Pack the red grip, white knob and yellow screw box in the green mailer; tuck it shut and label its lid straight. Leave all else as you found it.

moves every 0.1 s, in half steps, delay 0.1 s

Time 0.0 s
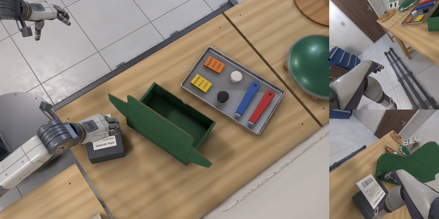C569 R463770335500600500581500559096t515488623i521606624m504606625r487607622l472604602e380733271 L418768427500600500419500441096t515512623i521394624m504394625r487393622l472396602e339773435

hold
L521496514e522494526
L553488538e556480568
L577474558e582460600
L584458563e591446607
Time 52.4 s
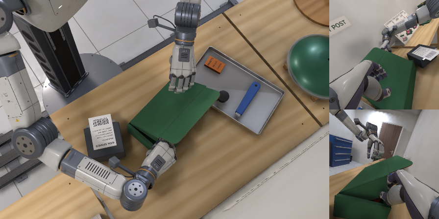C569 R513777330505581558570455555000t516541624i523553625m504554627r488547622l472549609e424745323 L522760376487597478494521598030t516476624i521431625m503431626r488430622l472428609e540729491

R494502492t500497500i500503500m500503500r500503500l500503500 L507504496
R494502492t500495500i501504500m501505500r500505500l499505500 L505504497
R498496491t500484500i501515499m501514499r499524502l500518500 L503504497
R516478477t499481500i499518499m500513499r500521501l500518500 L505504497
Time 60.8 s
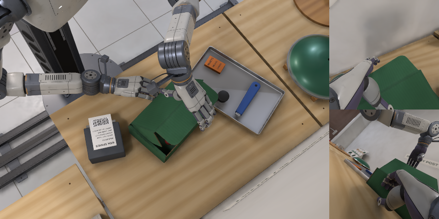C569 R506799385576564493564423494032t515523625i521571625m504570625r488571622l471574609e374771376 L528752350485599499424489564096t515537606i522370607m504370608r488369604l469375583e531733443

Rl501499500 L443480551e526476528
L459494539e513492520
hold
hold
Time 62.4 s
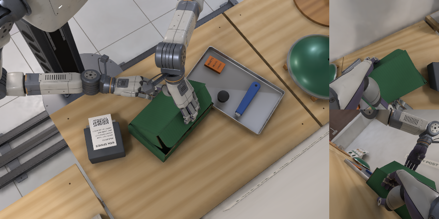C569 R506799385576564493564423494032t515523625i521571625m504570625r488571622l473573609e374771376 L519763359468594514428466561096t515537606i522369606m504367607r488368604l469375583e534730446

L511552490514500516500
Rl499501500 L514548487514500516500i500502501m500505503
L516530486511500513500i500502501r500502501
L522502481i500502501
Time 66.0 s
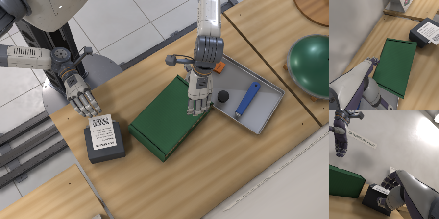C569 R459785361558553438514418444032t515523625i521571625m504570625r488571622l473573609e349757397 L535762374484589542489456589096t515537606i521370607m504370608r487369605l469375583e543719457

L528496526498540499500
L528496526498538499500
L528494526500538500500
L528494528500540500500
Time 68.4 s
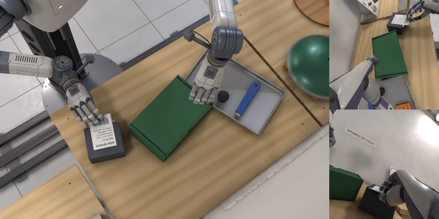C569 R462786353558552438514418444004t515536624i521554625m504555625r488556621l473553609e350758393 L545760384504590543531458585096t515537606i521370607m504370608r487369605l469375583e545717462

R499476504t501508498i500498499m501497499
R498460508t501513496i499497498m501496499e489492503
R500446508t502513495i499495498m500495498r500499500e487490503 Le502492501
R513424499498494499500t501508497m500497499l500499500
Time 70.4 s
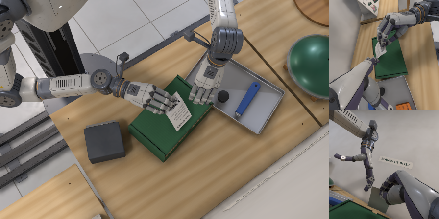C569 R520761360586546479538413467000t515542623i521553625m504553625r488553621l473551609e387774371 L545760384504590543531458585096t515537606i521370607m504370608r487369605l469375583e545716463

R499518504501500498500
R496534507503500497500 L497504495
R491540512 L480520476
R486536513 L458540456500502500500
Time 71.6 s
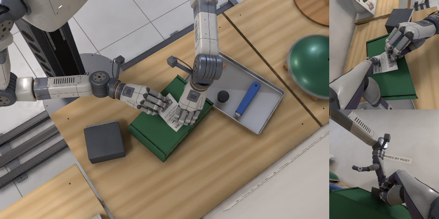C569 R515776365587545480537413466000t515540623i521552624m504552625r488552621l472550609e382773371 L535778371505591541532459586096t515537606i521370607m505372607r487369605l469375583e539724452

Lm499496501
R501500498i500493497r500499500 L501516504
Rm501496498 Lm498495501
Rt500505498i500496498m500498499
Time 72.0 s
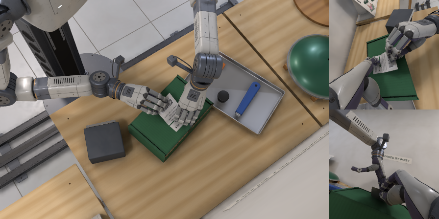C569 R515776365587545480537413466000t515541623i521552625m504552625r488551621l472550609e382773371 L535778371504592539532461586096t515537606i521370607m505373608r487369605l469375583e539725453

R500500500t499500500i499500500m499500500r500501500 Lm498494500
R498500501t500498500i500503500m500503500r500503500l500502500 Lm498493500
Rt500496500i500505500m500505500r500505500l500505500
R498500499t501490500i500512500m500512500r500514500l500512500 Lm497492499
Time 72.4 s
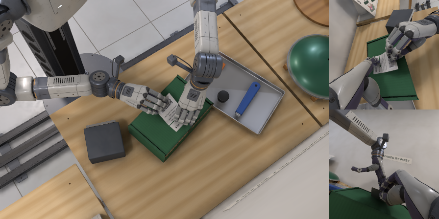C569 R515776366587545480537413466001t514538624i521553625m504554625r488553621l472551609e382773372 L535778371504592539532462587096t515537606i521370607m505372609r487369605l469375583e539725453

R498500499t501489500l500515500 Lm497492499
R498500501t502490500i500507501l500509500
Rt502493500i500503501l500507500 Lm497491498
R498500501t503497499m501501500
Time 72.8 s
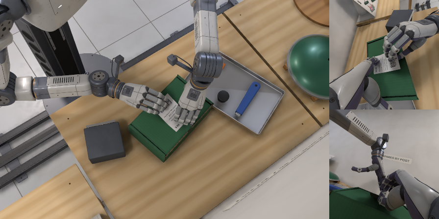C569 R514776366587545480537413466025t513525624i521564625m503565625r488565621l472565609e382773372 L535778371504592539532462587096t515537606i521370607m505372609r487369605l469375583e539725453

R496500501
R495500503t504501500 Lm496490497
R495500503t504502500
R495500503t504503500 Lm496489496
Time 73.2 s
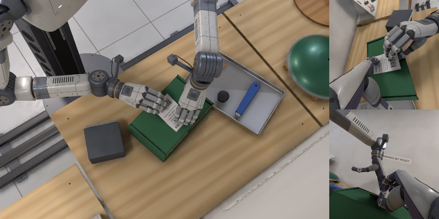C569 R514776366587544479536413466028t514523624i521565626m504565625r488566621l472568609e382773372 L535778371504592539532462587096t515537606i521370607m505372609r487369605l469375583e539725453

R495500503t504503500
R497500503t504503500 Lm496488496
R497500503t504503500
R494500507 Lm497493498
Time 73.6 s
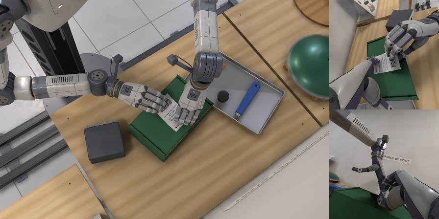C569 R513776366587545480537413466025t515526624i521565626m504565625r488566621l472568609e381773372 L535778371504592539532462587096t515537606i521370607m503366607r487369605l469375583e539725453

R489500510t504502500 Lm498496499
R483500516 Lm499499501
R477500517t499502500 Lm500503503
R482502514t497501500 Lm501506505
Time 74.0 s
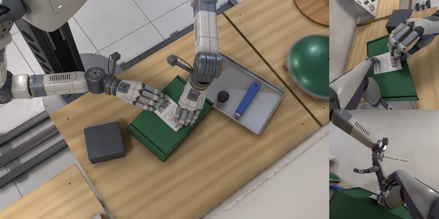C569 R511776369587545480537413466023t518528624i521565626m504565625r488566621l472568609e379772373 L535778371504592539532462587096t515537606i521370607m501360603r487369605l469375583e539725453

Lm501508505
Lm502509506
R502502499 Lm502510507
Lm503511508
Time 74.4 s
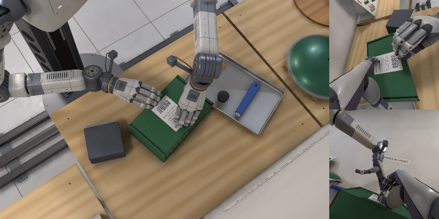C569 R509776370587545480537413466022t515529624i521565626m504565625r488566621l472568609e377772374 L534778371504592539532462587096t515537606i521370607m502362603r487369605l469375583e539725453

Lm503513508
Lm503514509
Lm503515509
R502502499 Lm503515509
Lm502514509
Lm502514508
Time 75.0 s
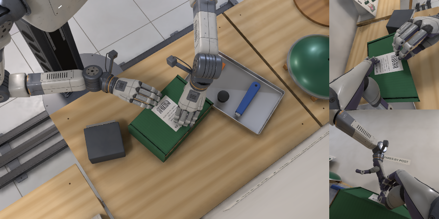C569 R509776370587545480537413466022t515529624i521565626m504565625r488566621l472568609e377772374 L534778370504592539532462587096t515537606i521370607m504367606r487369605l469375583e539725453

hold
hold
R477478510 Lm501509506
R450456518 L504512509m500507505
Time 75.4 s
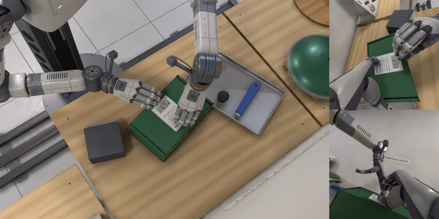C569 R509776370587545480537413466022t515529624i521565626m504565625r488566621l472568609e377772374 L534778370504592539532462587096t515537606i521370607m505373609r487369605l469375583e539725453

R435442497e432474500 L504500509m500505505
R435444466e434468476 L498486514m499504504
R439446440 L470480533m499503503
R440450436 L441482550m499498499e513498543
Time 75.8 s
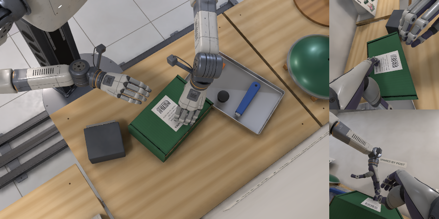C569 R498766370587545480537413466022t515529624i521565626m504565625r488566621l472568609e365768374 L535777372504591541532460586096t515537606i521370607m505377613r487369605l469375583e540725453

R440448438 L444502547m499493495
R442450445 L470520527m499493495
R463468461 L494526507
R487488480 L501518498
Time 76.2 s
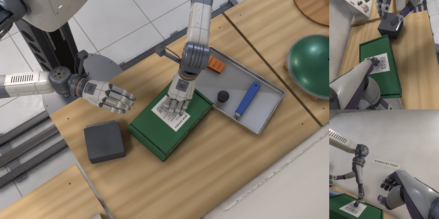C569 R486756358587545480537413466022t515529624i521565626m504565625r488566621l472568609e353758365 L526777380505590543532458585096t515537606i521370607m504372610r487369605l469375583e541726459

L502502501m500496499
L498488506m500493499
L477482523
L455484536m500498499
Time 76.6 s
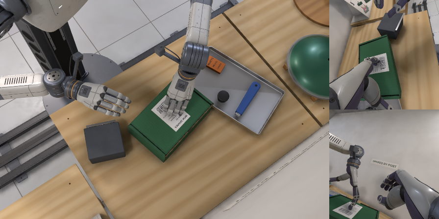C569 R484755355587545480537413466022t515529624i521565626m504565625r488566621l472568609e351756363 L525777380505591542532459585096t515537606i521370607m504370608r487369605l469375583e541726460

L457502536m500501500
L478520519
L497526505
L500520500
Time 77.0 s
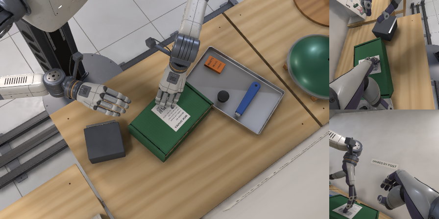C569 R484755356587545480537413466022t515529624i521565626m504565625r488566621l472568609e351756363 L519776386505590543532458585096t515537606i521370607m504369608r487369605l469375583e541727464

hold
hold
L501514502506502500500
Lm500498501
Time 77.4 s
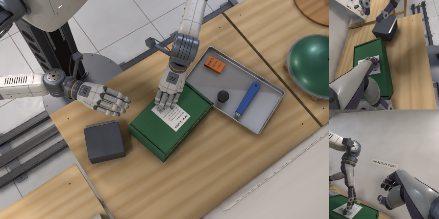C569 R484755356587545480537413466022t515529624i521565626m504565625r488566621l472568609e351756363 L519777385505591540532460586096t515537606i521370607m504371607r487369605l469375583e541728466

hold
Lm500497501
hold
Lm500496501
R501502496 Lm500496501
hold
Lm500495501
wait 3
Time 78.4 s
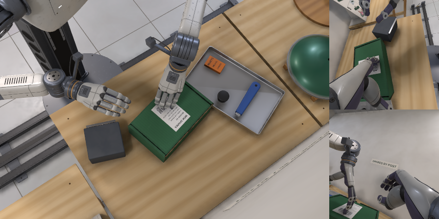C569 R484755355587545480537413466022t515529624i521565626m504565625r488566621l472568609e351756363 L519777385505592539532461586096t515537606i521370607m504371609r487369605l469375583e541728466

R496492491t500488500i500512500m500512500r500512500l500512500 L503480503m500494499
R488482482t500476500i500524500m500518501r500520501l500523499 L508446508
R483474477t500468500i500531500m500531500r500529501l498526497 L520420518m501498498
R482476481m500522500r500523500l501516496 L530422535m500503499
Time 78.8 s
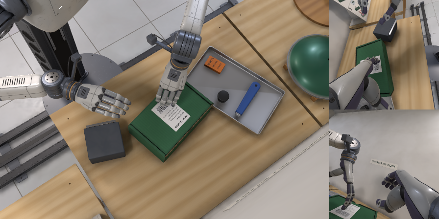C569 R483753353587545480537413466054t515512625i521583626m504580626r488581622l472586609e350755362 L520771386505591542533459585096t515537606i521370607m504365608r487369605l469375583e542726466

R490482491i500511499m500514499l501507497 L540430550m500504500
Rl501505498 L545438556e518460550
Rm500502500 L551442557e516460556
L546448552
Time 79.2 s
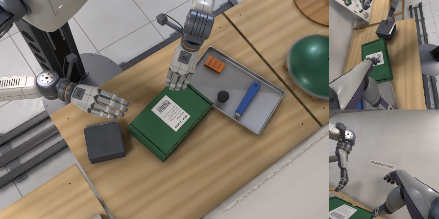C569 R481750351587545480537413466090t515494624i521599625m504599625r488599622l472599605e348752360 L527757396505590543532458585096t515537606i521370607m504369608r487369605l469375583e546719473

L530464535
R498500499
L502498501
hold
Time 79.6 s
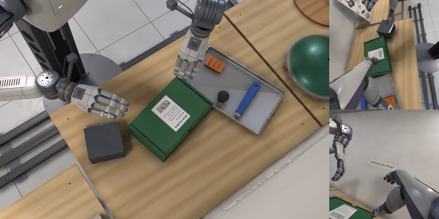C569 R481750351587545480537413466090t515494624i521599625m504599625r488599622l472600605e348752360 L532751402505590543533458585096t515537606i521370607m504369608r487369605l469375583e547714480

hold
hold
hold
R499500502
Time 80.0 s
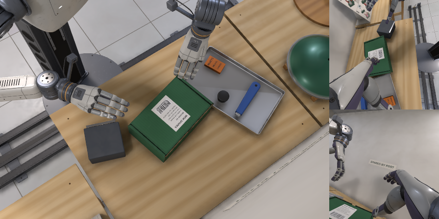C569 R481750351587545480537413466090t515494624i521599625m504599625r488599622l472600605e348752360 L533751401505590543533458584096t515537606i521370607m504369608r487369605l469375583e547714479

R499500502
hold
hold
hold
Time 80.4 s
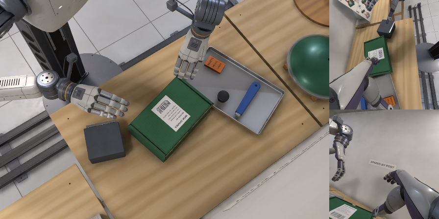C569 R481750352587545480537413466090t515494624i521599625m504599625r488599622l472600605e348752360 L533751401505590543533458584096t515537606i521370607m504369608r487369605l469375583e547714479

hold
hold
hold
hold
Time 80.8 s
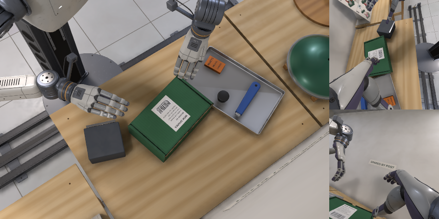C569 R481750352587545480537413466090t515494624i521599625m504599625r488599622l472600605e348752360 L533751401505590543533458585096t515537606i521370607m504369608r487369605l469375583e547714479

done
